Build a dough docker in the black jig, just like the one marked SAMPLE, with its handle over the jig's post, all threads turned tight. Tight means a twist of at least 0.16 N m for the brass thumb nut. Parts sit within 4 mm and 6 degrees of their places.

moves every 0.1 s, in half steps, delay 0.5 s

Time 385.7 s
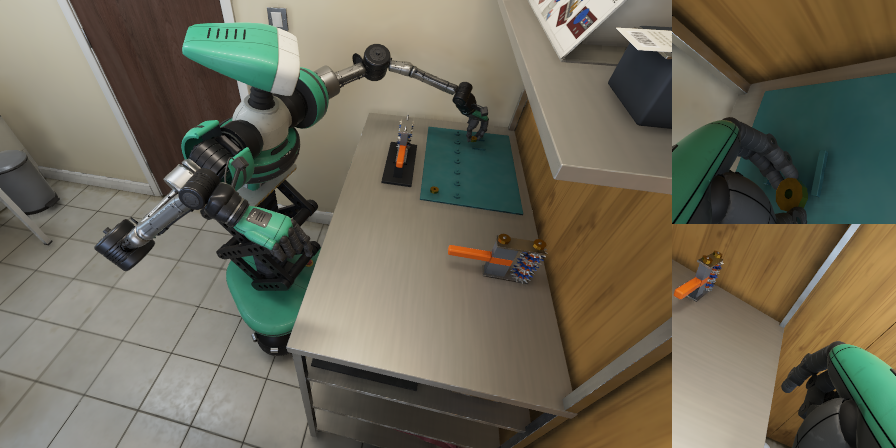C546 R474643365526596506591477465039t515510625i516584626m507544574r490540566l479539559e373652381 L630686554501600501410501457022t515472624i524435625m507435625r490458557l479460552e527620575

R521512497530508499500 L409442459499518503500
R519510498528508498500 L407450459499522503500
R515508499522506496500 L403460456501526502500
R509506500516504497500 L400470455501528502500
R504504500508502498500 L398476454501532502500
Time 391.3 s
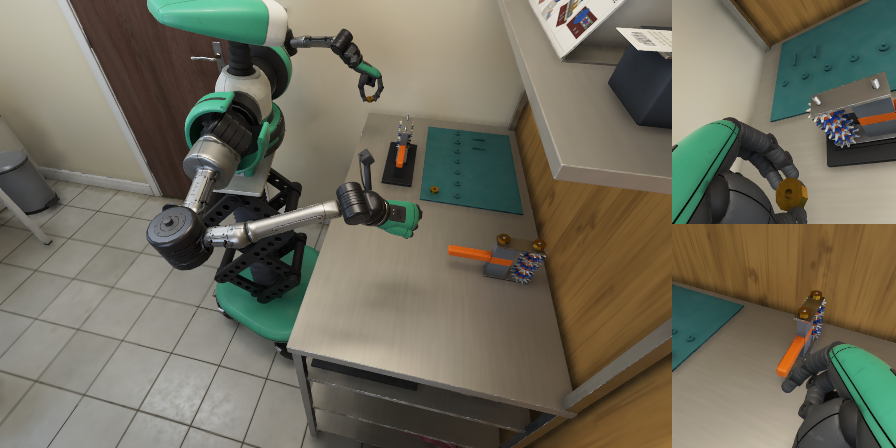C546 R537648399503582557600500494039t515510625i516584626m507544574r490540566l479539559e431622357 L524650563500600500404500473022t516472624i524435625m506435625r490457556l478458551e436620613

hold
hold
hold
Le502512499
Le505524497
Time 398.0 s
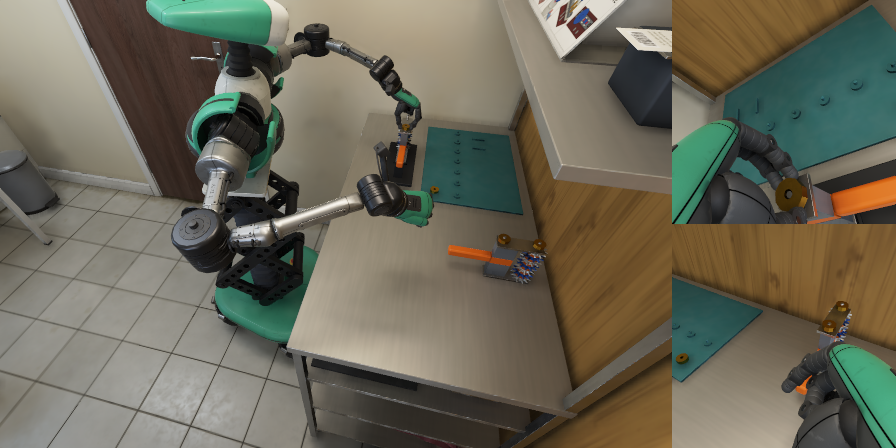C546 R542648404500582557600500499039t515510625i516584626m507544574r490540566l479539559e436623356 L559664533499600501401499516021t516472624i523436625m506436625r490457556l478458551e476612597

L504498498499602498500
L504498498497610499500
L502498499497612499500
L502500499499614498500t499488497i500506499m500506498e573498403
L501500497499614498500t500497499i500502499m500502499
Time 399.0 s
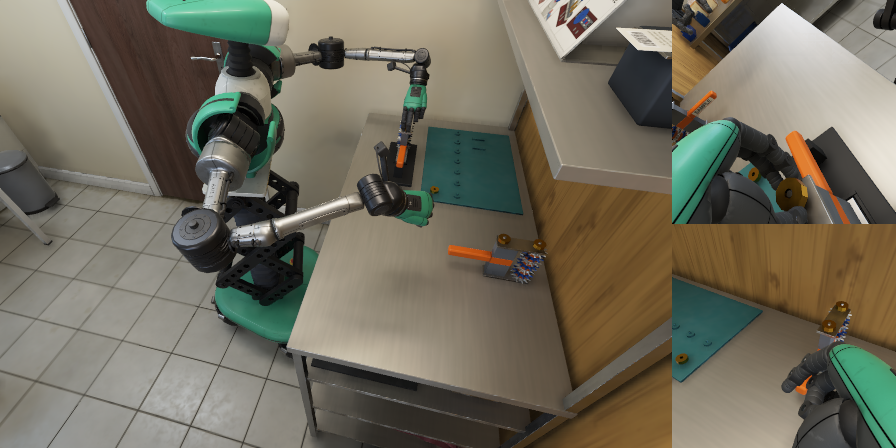C546 R542648404500582557600500499039t515510625i516584626m507544574r490540566l479539559e436622356 L559664533501600500544500590022t516472624i524435625m506435625r490457556l478458551e495617575

Lt499504500i500494500r500501504l500501503
Li500497500m500496500l501502506
R500500504t500502500i499498500 L500498500500490500500t499500500r500501506l501501503
R502502521502502499500i500497500 L500498500500454500500l501500502e476502556
R503506543503504501500t500508499i500491499m500500498r500501498l500500499 L499498503500416500500r500500503l501501503
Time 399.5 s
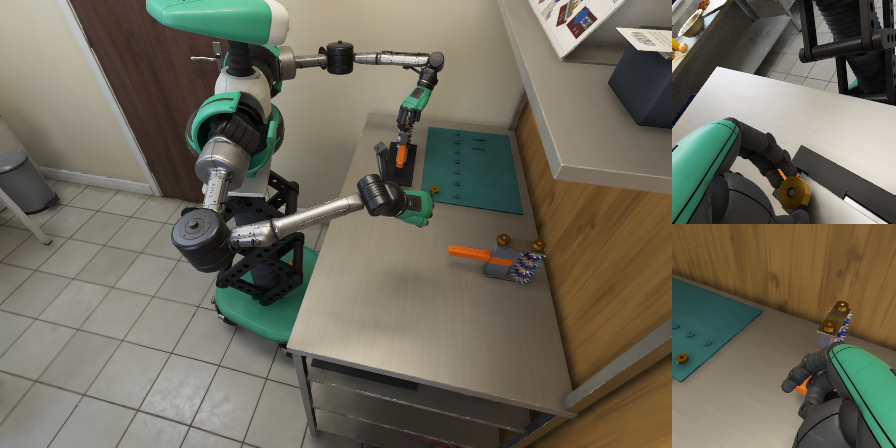C546 R542648404500582557600500499039t515510625i516584626m507544574r490540566l479539559e436622356 L559664532500600500567500574030t516476625i523431625m506432625r490458556l478458551e499617565

R505512571504504500500t500501500i500499500m500500501r500501500l500500501 L496498506501396502500r500500502
R509514591506506499500t500508499i500493499m500500499r500500499l500500499 L495498504499392503500r500500502l501501503e430500603
R509518602506508499500t500498500i500503500m500500501r500500501l500500501 L496498502498392501500l500500502
R510518604507508501500 L497500499498394501500r500500501
R511518601507508501500 L499498498498396501500r500501501
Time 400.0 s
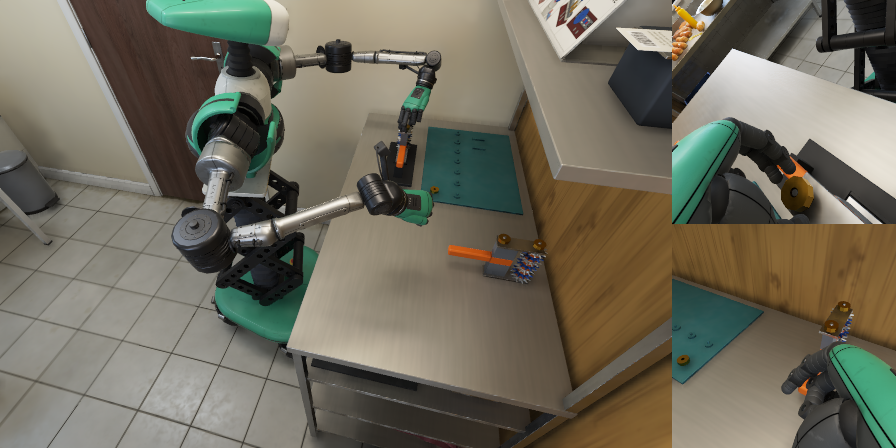C546 R542649408501581558600500498034t515513624i515580625m507544573r490540566l479539559e437621356 L560664532500600501542499591036t515479625i523428625m506428625r490459563l478460556e494617575

R512518599508508498500 L497500499498400501500
R510516595508508498500 L497498499500404500500e469472524
R510516593506508499500e574472524 L497500499500406500500e488480508
R510516595506508499500 L499500498500404500500
R511520601508510498500 L502502499500398500500e518504487
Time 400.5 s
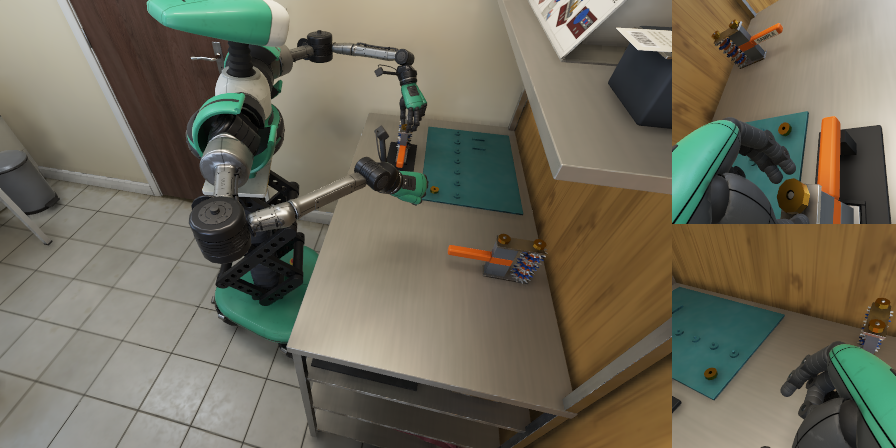C546 R545653434504578562600501492033t515513624i515580625m507544574r490540566l479539560e448613357 L559664533499600501450499587036t515479625i523428625m506428625r490459566l478461559e478616596

R513516605508510498500 L504498500500394500500
R513518605508510498500 L503500501501392502500
R513522605508508498500 L503502501501392502500
R512530603508508498500e584520573 L501502502501392502500e565488428
R512542594 L501502502502392504500
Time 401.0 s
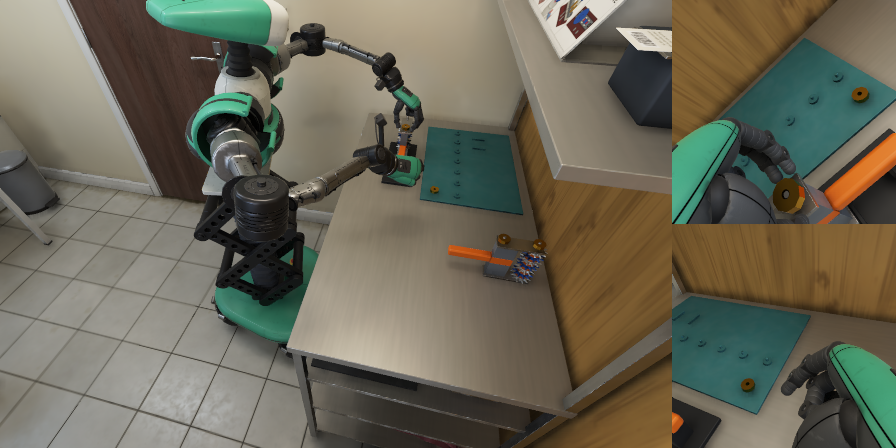C546 R548658460509574566599500486034t515513624i515581625m507544574r490541566l478539560e469606364 L558664532500600500402500518036t515479625i523428625m506428625r490460566l478461560e475612598

R511552583504504498500 L501500502502392504500e556494419
R510554566502504499500 L497502499502392504500e550486416
R507544546 L497500499502392504500e545464409
R505528524 L496500500503392505500e535448407
L496498500500392504500e527450409
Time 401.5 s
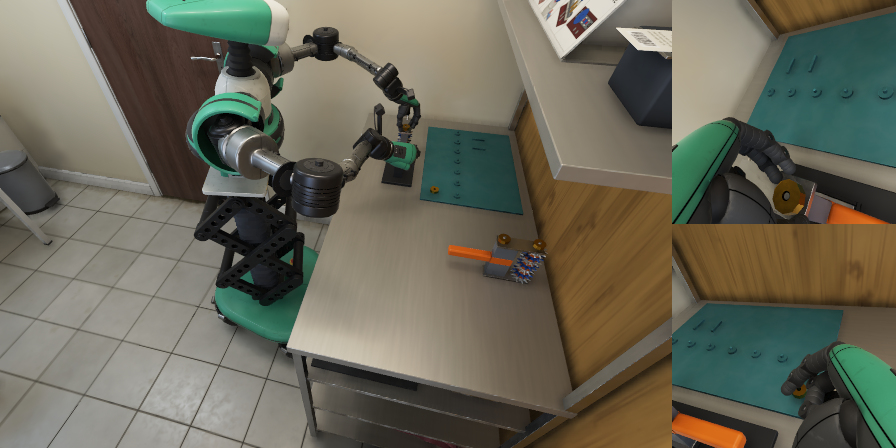C546 R551665487514570570598500481034t515513624i515581625m507544574r490541566l478539560e491609382 L559664533501600499429500430036t515479625i523428625m506428625r490460566l478461560e489611583

L497498499502394504500e519464411
L499496498501394502500t500499500m500501500e518490418
L500498500501408502500t500494500i500505500m500505500e511510439
L498500501498428501500e509508458
L498502501500470500500t500495500i500505500m500505500
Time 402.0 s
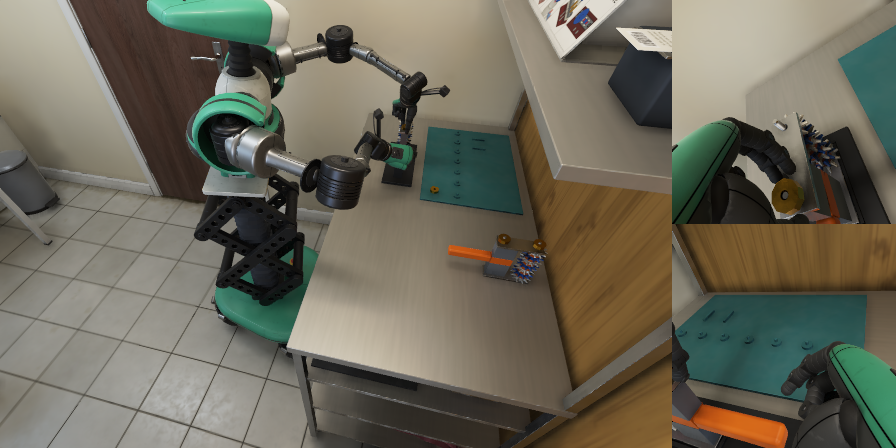C546 R552675499515569570598500479034t515513624i515581625m507544574r490541566l478539560e499616392 L559664533500600500518500402036t515479625i523428625m506428625r490460566l478461560e500603561

L500498500500516500500t500500499i500505500m500505500
L498498501500558500500t500501500i500505500m500505500e490464520
L498498501499586498500i500505500m501500500
L500498500499602498500t500495499i500501499m500501499
L500500500500606500500t500488497i499504498m500504498r500499498l501500498e476454552
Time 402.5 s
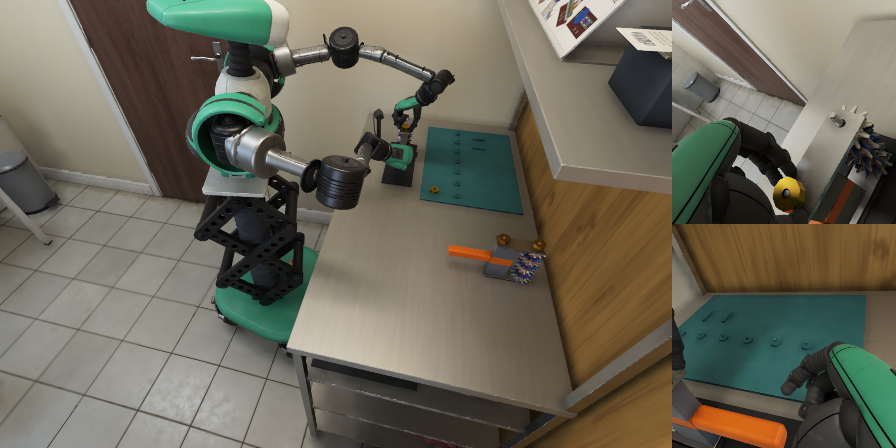C546 R552675498515569570598500479034t515513624i515581625m507544574r490541566l478539560e499616392 L559664533500600500577500436026t515474625i523433625m506433625r490460566l478461560e503602547

L502500499500606500500t501482495i499508497m500508497r500500497
R500500500 L499498498499606498500i499508498m500509497r500500497l501500497
L497498499499606498500r500500497e460468573
L497498499499606498500r500500497l501500498
L497496499499604498500r500500497l501500498e454506589
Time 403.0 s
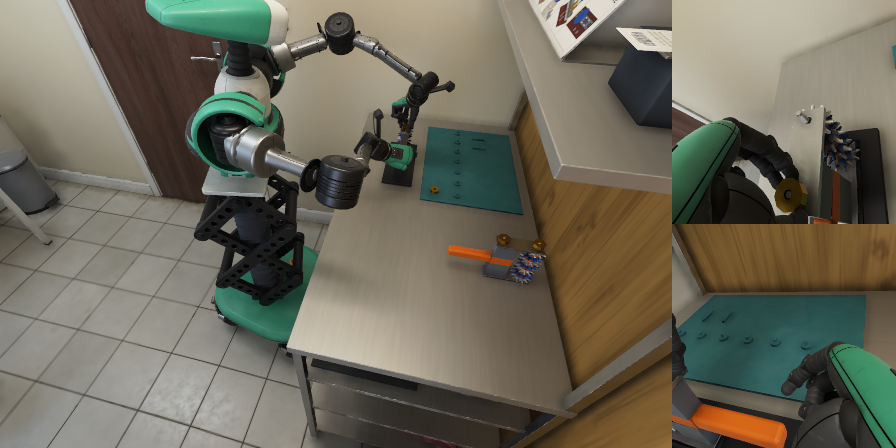C546 R552674498515569570598500479034t515513624i515581625m507544574r490541566l478539560e499616392 L559664533500600500513500401023t516473624i524436625m506435625r490460566l479461559e498591556

L499498498499604498500t499485496r500500497l500500498
L500496500499606498500
L498496501499606498500r500499497l500500498
L498496501499600498500e451522559
L500494500497592499500
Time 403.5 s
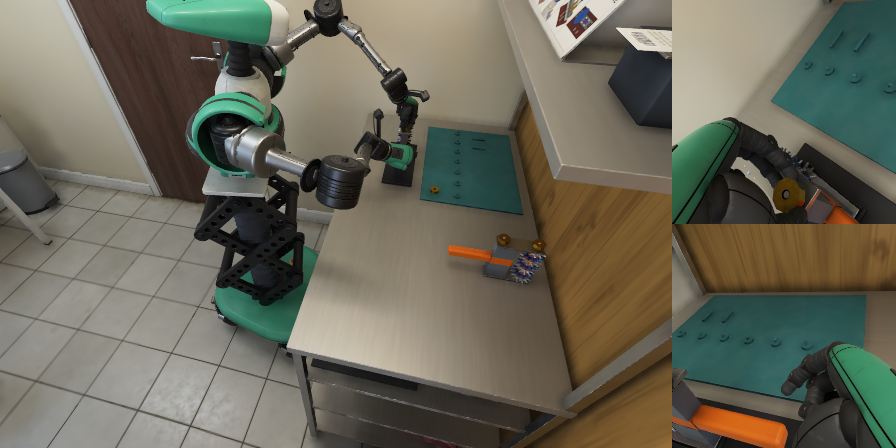C546 R552675498515569570598500479034t515513624i515581625m507544574r490541566l478539560e499616392 L559664533500600500426500433021t517472624i524437625m506436625r490460561l479461555e488586576

L500494500497586499500r500499499l500499499
L500494500497582499500
L501492497497580499500e500554518
Re500498500 L501492497499582498500m500509496r499499499l500499499e510572511
L500492500499588498500e518580500
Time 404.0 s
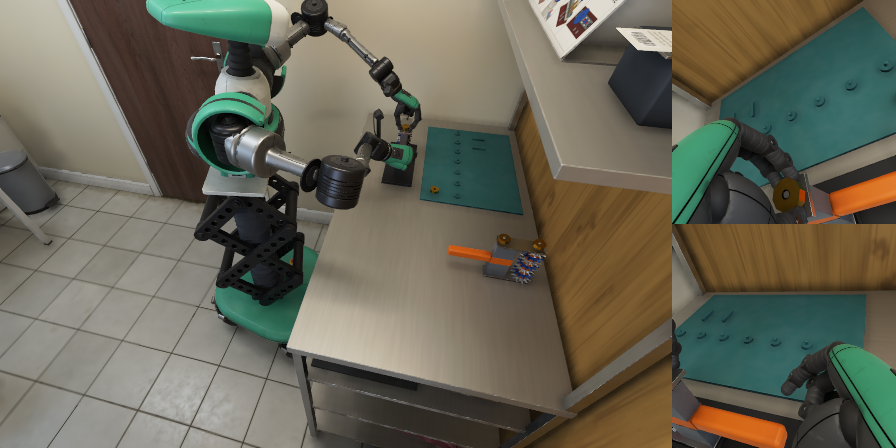C546 R552675498515570570598500479034t515513624i515581625m507544574r490541566l478539560e499616392 L558664532500600500402500517021t516472624i524437625m506436625r490459558l479461553e476592593

L498492501499592498500e534560479
L498494501497600499500e546540462
L500492500499606498500
L499496498499608498500
L501494497499608498500t499489497i499504498m499506497r500499500e568504407
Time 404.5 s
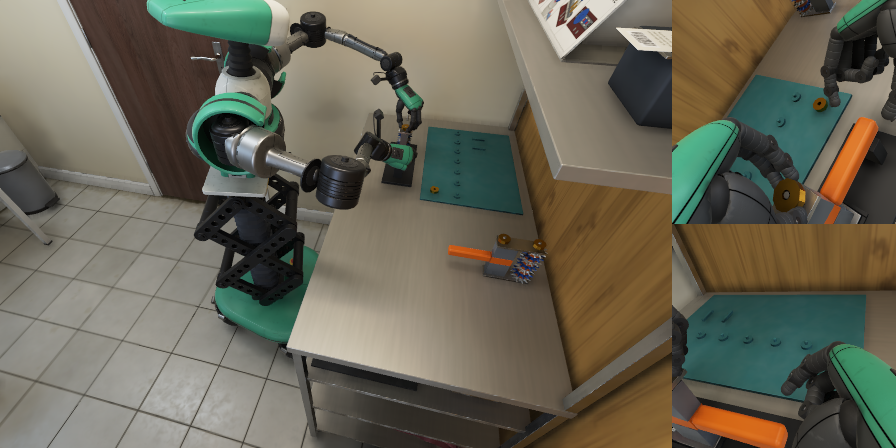C546 R552675499515569570598500479034t515513624i515581625m507544574r490541566l478539560e499616392 L559664533500600501439499579021t516473624i524437625m507436625r490458556l478459551e476607597

L499496498499608498500t500497499i500501499m500502499r500499500
L497494499501598497500t500501500i500499500m500499500r500501500
L497496499502560499500t500501500i500499500r500501500
L500494500504524500500t499502500i500498500m500498500
Lt499502500i500498500m500497500
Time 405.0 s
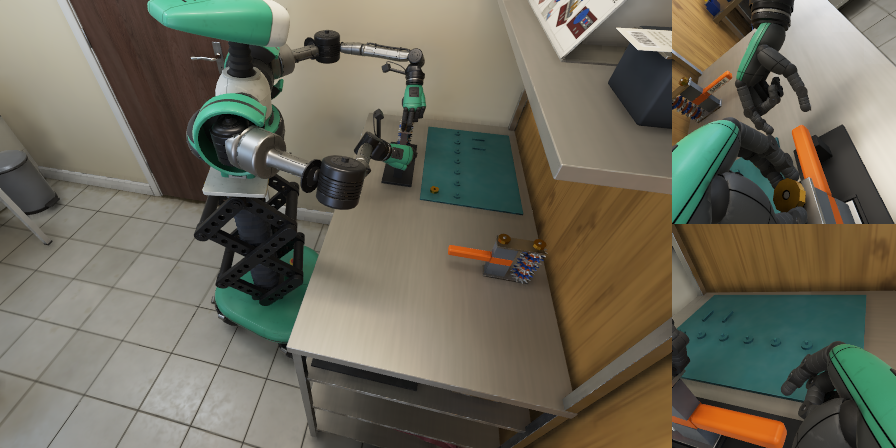C546 R552675499515570570598500479034t515513624i515581625m507544574r490541566l478539560e499616392 L559665533500600499527501596021t516473624i524437625m506436625r490458556l478459551e491615581

Lt499505500i500494501m500493500r500500502l500500501
Lt499504500i500494501r500500504l500501503
Lt499502500i500495500r500501503
R500500500 L500500500500494500500r500501506l501502505
R503508512 L500500500500462500500l501500503
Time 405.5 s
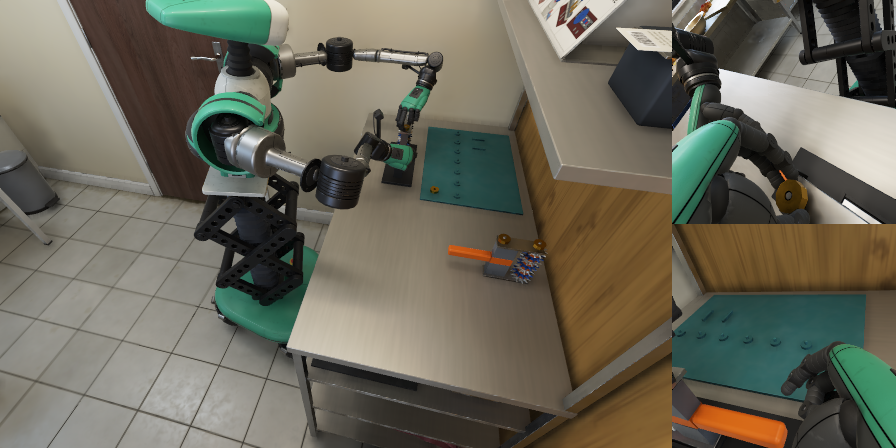C546 R552675498515569570598500479034t515513624i515581625m507544574r490541566l478539560e499616392 L558664533500600499567501574027t517476624i524434625m507433625r490458556l478459551e499614567

R506518526 L498500501500422500500r500500504l500500503e457498590
R506526535 L499498503501398502500r500500502l500500502
R505528533 L497498504499392503500r500500502l501501503
R504528522 L497498499498392501500l501500501e429488588
R502526508t500503500i500498500 L498500496500392500500l501500501
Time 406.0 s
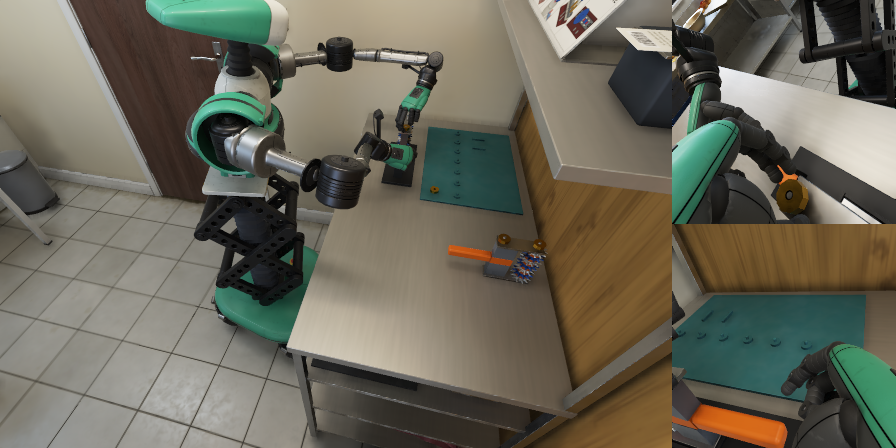C546 R553675499515569570598500479034t515513624i515581625m507544574r490541566l478539560e499616393 L559664532500600500559500581036t516479624i524428625m507427625r490460563l478461557e497614570

R500516500t500505500i500495500 L498500496500398500500
Rt500505500 L499498498498404501500
Rt500504500i500495500 L500498500498408501500e470466521
Rt500503500i500496500 L500500500500412500500
Rt500503500i500496500 L499500498500412500500
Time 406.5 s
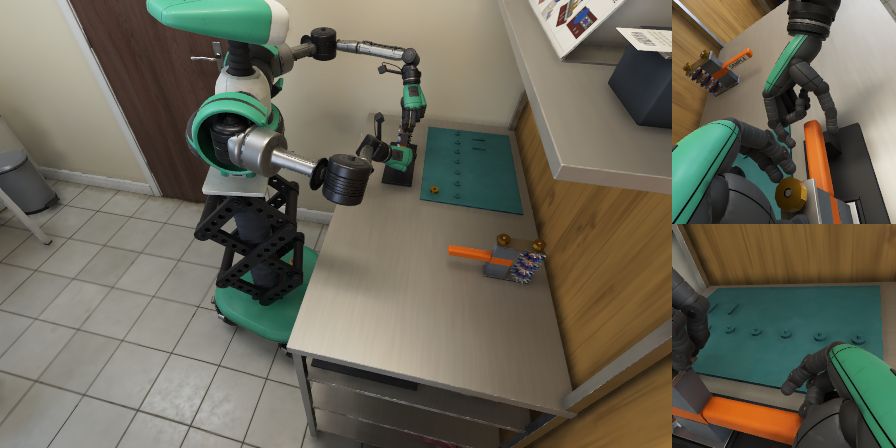C546 R554683506515570570598500479034t515513624i515581625m507544574r490541566l478539560e502622400 L559664533499600501470499595036t516479624i524428625m507427625r490460566l479461559e481612593

Rt500503500i500496500 L499502498500406500500e511496490
Rt500504500i500496500 L502500499500400500500
Rt500504500i500496500 L502500499501396502500
Rt500504500i500496500 L502500499501394502500
Rt500504500i500496500 L503500501503392501500e562490435
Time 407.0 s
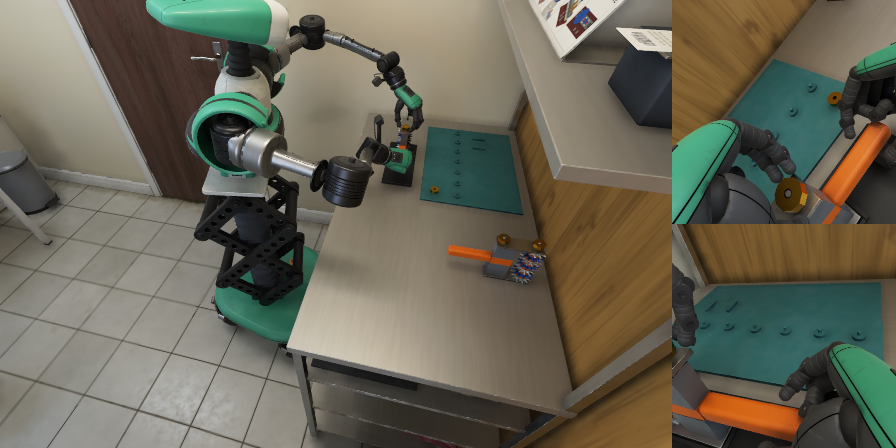C546 R554683506515570570598500479024t515520624i515573625m507544574r490541566l478539560e502622400 L558664533499600500410499543036t516479624i524428625m507427625r490460566l479461559e474605598

Rt500504500i500496500 L503502501503392501500
Rt500504500i500496500 L500502500502392504500e561488415
Rt500504500i500496500 L498502501500392504500
Rt500504500i500495500 L498498501502392504500e546496416
Rt500503499i500496499 L496502500502392504500e541486409
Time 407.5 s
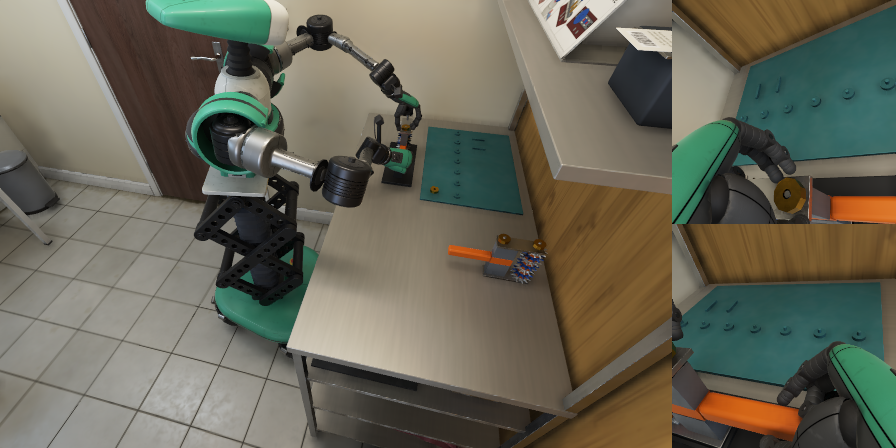C546 R554683506515570570598500479015t515525624i515567625m507544574r490541566l478539560e502622400 L559664532500600499411500454036t515479624i524428625m507427625r490460566l479461559e484604588

Rt500509498i501490497m500500498r500500498l500500498 L497502499502392504500e532470405
Rt501515495i502485494m500500497r500500497l501500497 L499500498502394504500e522472407
Rt501517495i502485495m500500497 L499498498501394502500e521500419
Rt501518495i503484495m500500497r500500497l501501497 L500496500499398503500t500497500i500502500m500503500
Rm500500497r500500497 L498500501499416503500t499495500i500504500m500505500e513530454
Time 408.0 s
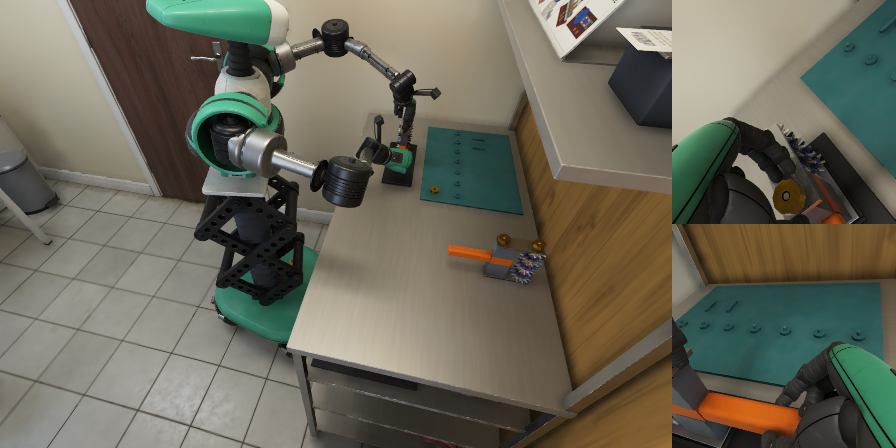C546 R554683506515570570598500479011t515528625i515564626m507544574r490541566l478539560e502622400 L559664533501600499487499401036t515479624i524428625m507427625r490460566l479461559e497602567

Rt501517495m500500497l500500498 L498500501501442502500t499495500i500504500m500505500e504514467
Ri502483494m500500497r500500497l500500498 L498498501500488500500t500495500i500504500m500505500
L498500501499532498500t500495500i500504500m500505500e494476514
Rm500500497r500501497l500501498 L499500503499570498500t500501500i500504500m500505500
L500500500500594500500i500504500m500500499
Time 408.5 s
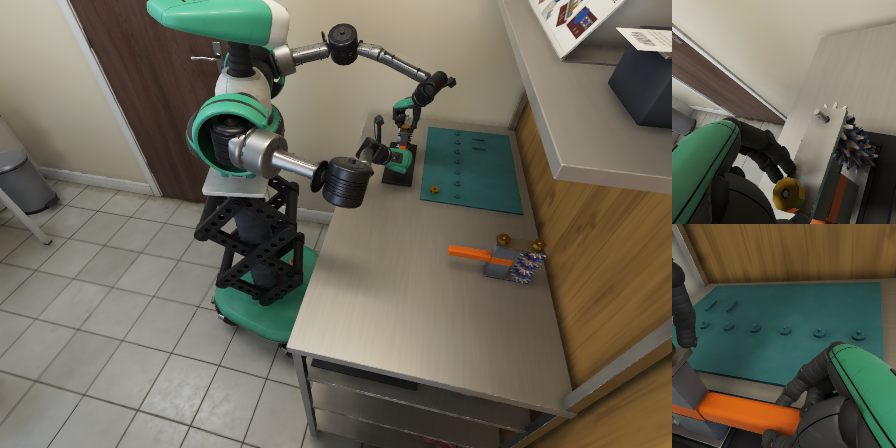C546 R554683506515570570598500479009t515529624i516563625m507544569r490540562l479540556e502622400 L559664533500600500570500429032t515477624i524430625m507430625r490460566l479461559e502602549

Rm500500497l500501498 L500498500500606500500t500495499i500501500m500501499e478448546
Rm500501498r499501498 L500498500499606498500t501487497i499503499m500503499r500500498l500500499
L500498500499606498500t501482496i499506498m500508498r500500497l500500497
L500498500499606498500t500482495i499507498m499509497e462464569
L498498501499606498500m499510496r500500497l501500497
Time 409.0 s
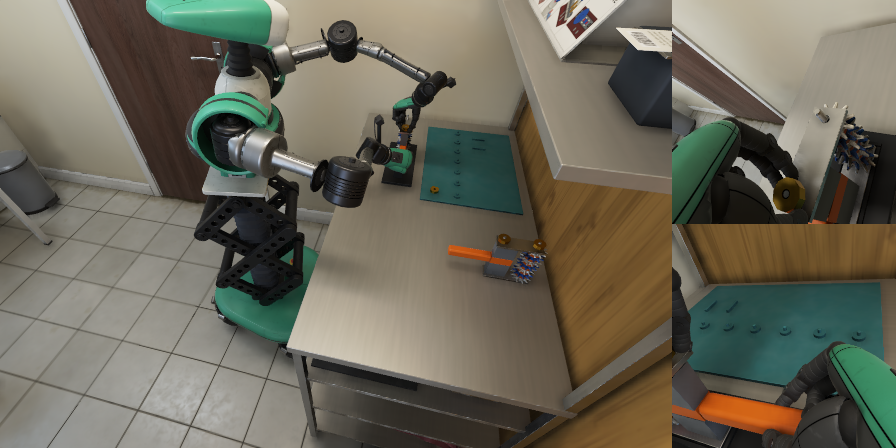C546 R554683506515569570598500479009t515530624i515563625m507544565r490541558l479541553e502622400 L559664533500600500543500410025t515475625i524435625m506436625r490460566l479461559e501596552

L498498501499606498500r500500497
L500496500499606498500l501499498e453516592
L501496502499604498500t499483495r500500497l500499498
L501496502499604498500
L501494502499604498500t498483495r500499497l500500498e445522571
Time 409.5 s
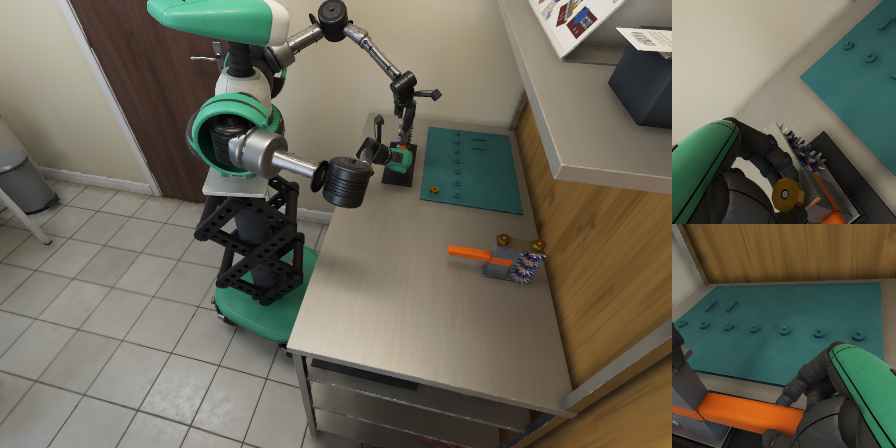C546 R554683506515569570598500479009t515529624i515563625m507545563r490542556l478542551e502622400 L559664533499600500450499413021t516472624i524436625m506436625r490460563l479461556e492586569

L501494502496598497500
L501494502496590497500r500499498l500499498
L501494502497584499500e479522526
L502492499497580499500e490538520
Re501500502 L502492499497578499500t498483495r500499499l500499499e502562517
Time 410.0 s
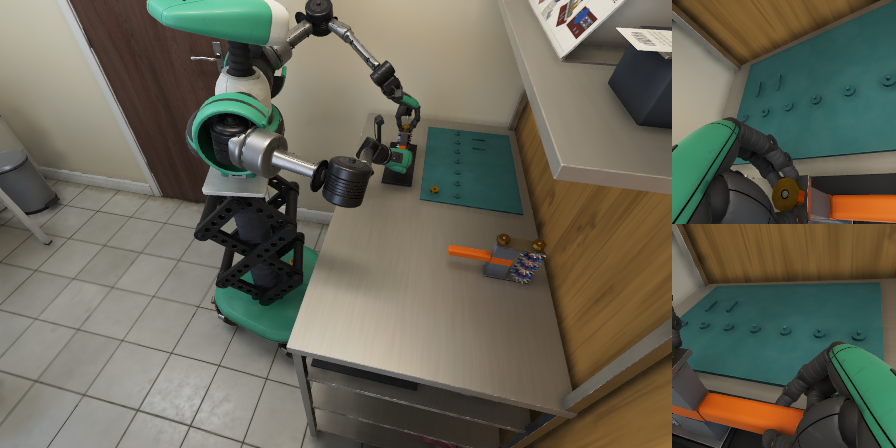C546 R554683506515570570598500479009t515529624i515563625m507545563r490542556l478542551e502622400 L559665532499600501400499491021t517472624i524436625m506436625r490460559l479460553e479591589

L503492501497584499500e511580508
L501492502496590497500e526572490
L501492502496596497500e538552473
L500492500499602498500
L499494498499606498500
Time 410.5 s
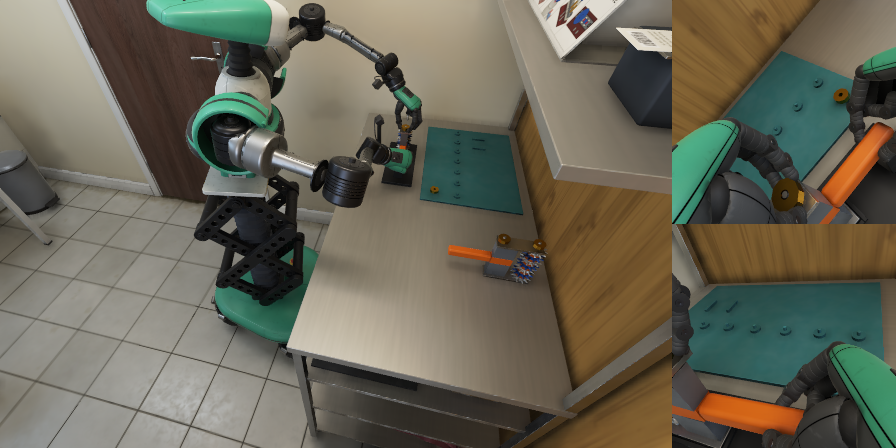C546 R554683506515570570598500479009t515530624i515563625m507545563r490542556l478542551e502622400 L558665532499600501422499562021t515472624i524437625m505436625r490459557l478459551e474601597

L502492499499606498500
L500494500499608498500t499491498i500503499m500505498e568500402
L499494498501608497500t500501500i500501500m500501500
L499492498501584497500i500499500m500499500
L497494499503544501500t500501500i500498500m500498500
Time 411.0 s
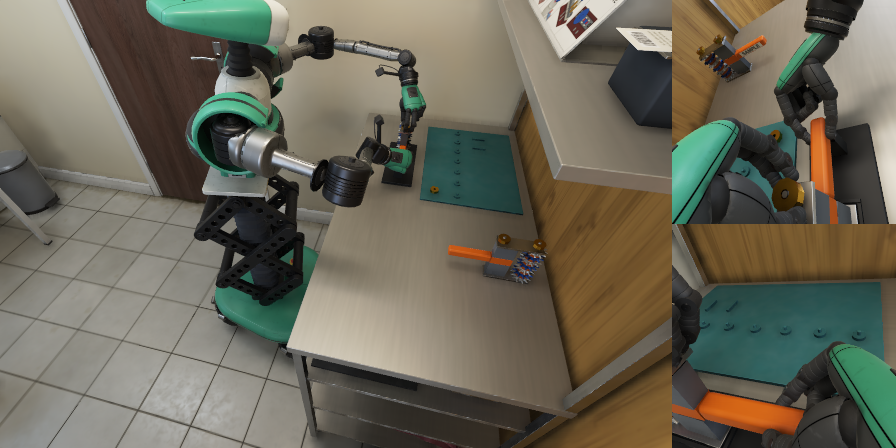C546 R554683506515570570598500479009t515530624i515563625m507545563r490542556l478542551e502622400 L558665533500600500497500600021t515472624i524437625m505435626r490458556l478458551e485614588

L498498501503514501500t499501500i500497500m500497500
Lt499501500i500497500m500497500
Lt499505499i500494500m500494499r500500503l500502503
Lt499504499r500501504l500501503
Lm501497500r500503505l501502506
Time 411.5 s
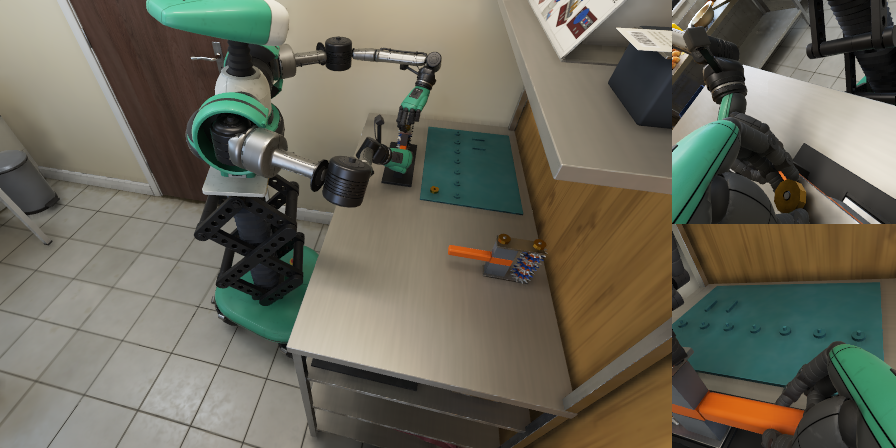C546 R554683506515569570598500479009t515529624i515563625m507545563r490542556l478542551e502622400 L558664533500600498566501575025t516475625i524435625m506434626r490458556l478458551e498614567

Lr500501505l500500504
L500498500502474499500t500499500r500500504l500500503
L500498500503432501500r500499503l500500502e463498576
L499498503501402502500r500500502
L496498502498394501500r500500502
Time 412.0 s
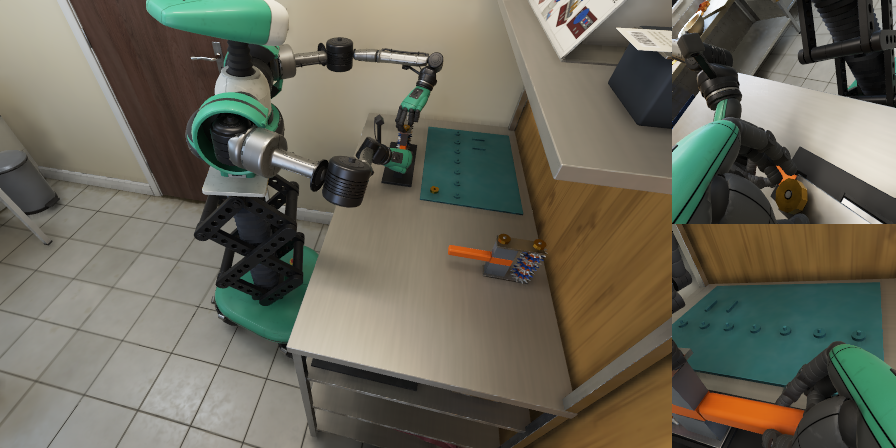C546 R554683506515569570598500479009t515530624i515563625m507545563r490542556l478542551e502622400 L558664533500600499567501574036t515479624i524429625m506428625r490459560l478460554e499614567

L498498501498392501500l500500501e427490593
L499498498498392501500
L499500498498396501500l501501501
L499500498498400501500e451470541
L499498498500406500500
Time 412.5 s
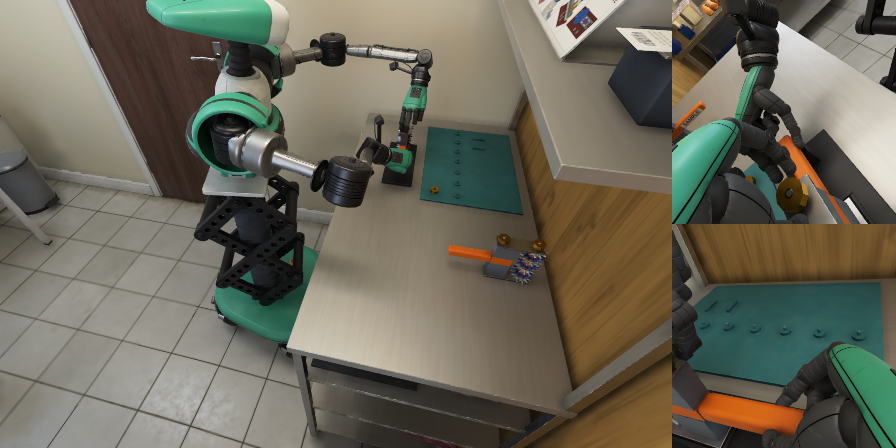C546 R554683506515570570598500479009t515530624i515563625m507545563r490542556l478542551e502622400 L559665533500600501514499599035t515478624i524428625m507428625r490460565l478460558e489614584

L499498498500410500500
L499502498500412500500
L500500500500410500500e505492496
L502500499500404500500
L503500501500396500500
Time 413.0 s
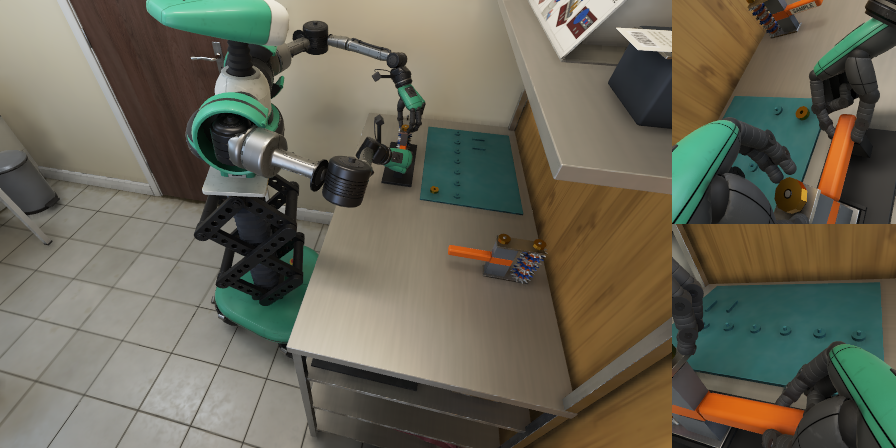C546 R554683506515570570598500479009t515530624i515563625m507545563r490542556l478542551e502622400 L559664533499600501431499572035t515478624i524428625m507428625r490460566l479461559e475608597

L503498501500392500500
L502500499501392502500
L502500499501392502500
L500502500502392504500e562486417
L498500501502392504500
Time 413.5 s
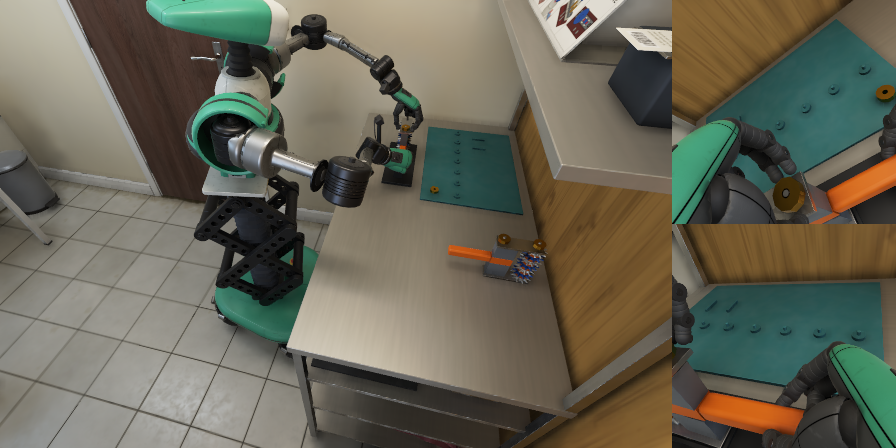C546 R554683506515570570598500479009t515530624i515563625m507545563r490542556l478542551e502622400 L559665532500600499400500497035t515478624i524428625m507428625r490460566l479461559e478605595

L498498501502392504500e551502413
L497502499502394504500e543492410
L497502499503394505500e533470404
L497500499502392504500e524468406
L498498501501392502500e520490417
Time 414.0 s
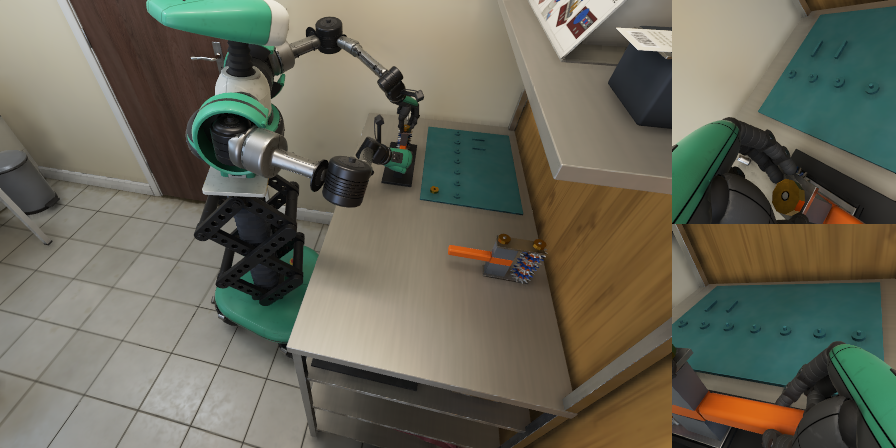C546 R554683506515570570598500479009t515530624i515563625m507545563r490542556l478542551e502622400 L559664533501600499446500416035t515478624i524428625m507428625r490460566l479461559e492603577

L500498500500394500500i500501500m500502500
L500500500499410503500t500496500i500504500m500505500e513532449
L498500501499432503500m500505500e508516461
L498500501500476500500t500496500i500504500m500505500
L498500501499520498500t500497500i500504500m500505500
